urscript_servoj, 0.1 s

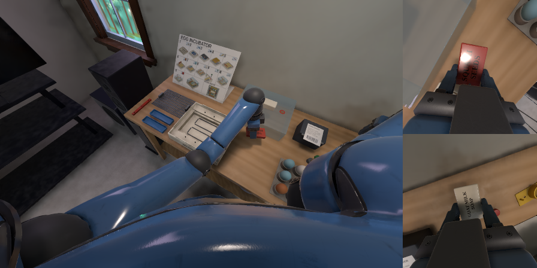R joints 71 58 48 0 -90 -22, 314 -884 88, 10 -27 -96, -76 -65 10, 52. L joints -53 49 67 14 -105 -49, 425 -323 84, -8 -28 -96, -96 29 0, 55. Torso joints 538. Base. Camera 99 -11 653, 52 -8 -85, -15 -99 0
servoj([1.2377, 1.0199, 0.8387, 0.0086, -1.5644, -0.3872]) # right
rq_move(113) # right
servoj([-0.9195, 0.8495, 1.1691, 0.2451, -1.8344, -0.8626]) # left
rq_move(105) # left
set_torso([0.538])
set_base([0.000, 0.000, 0.0000])

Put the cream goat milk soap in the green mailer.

servoj([1.2380, 1.0134, 0.8413, 0.0088, -1.5608, -0.3876]) # right
rq_move(134) # right
servoj([-0.9194, 0.8466, 1.1614, 0.2447, -1.8238, -0.8653]) # left
rq_move(118) # left
set_torso([0.563])
set_base([0.000, 0.000, 0.0004])
